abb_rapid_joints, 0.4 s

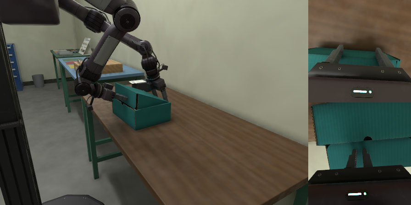R joints 64 -1 -148 94 -18 -96 165, 379 -31 132, 91 3 -41, -3 100 0, 15. L joints 58 -7 -93 33 -45 -30 -57, 596 -21 93, 34 2 -94, 7 -100 0, 85. Torso joints 945. Base. Camera 32 -950 446, 46 82 -33, 87 -49 0
T_ROB_R: MoveAbsJ [63.6,-1.3,-148.0,93.5,-17.5,-95.7,164.6], vmax, fine, tool0;
T_ROB_R: g_MoveTo 14.8;
T_ROB_L: MoveAbsJ [58.1,-6.6,-92.7,32.8,-45.3,-29.6,-57.2], vmax, fine, tool0;
T_ROB_L: g_MoveTo 85.4;
Set_torso [945.0];
Set_base [0.0,0.0,0.0];

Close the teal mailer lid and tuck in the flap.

T_ROB_R: MoveAbsJ [62.0,-2.2,-147.8,90.9,-23.1,-95.6,170.1], vmax, fine, tool0;
T_ROB_L: MoveAbsJ [58.0,-6.6,-92.7,32.8,-45.4,-29.6,-57.0], vmax, fine, tool0;
Set_base [0.1,-0.2,0.0];
